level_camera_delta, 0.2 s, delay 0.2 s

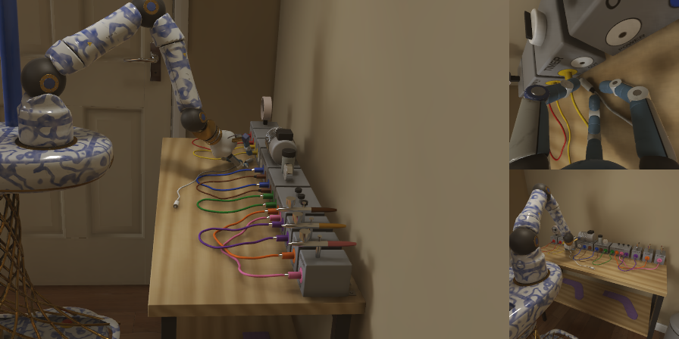R 2 642 1787, 59 64 49, -51 76 -40, 27, tips 0 -32 146, 17 7 145, -11 7 147. Base. Camera 660, 2 35 94, 100 -6 0

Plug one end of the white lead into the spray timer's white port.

R499503499500500500509t500500500i499506503m495511504 B500500500
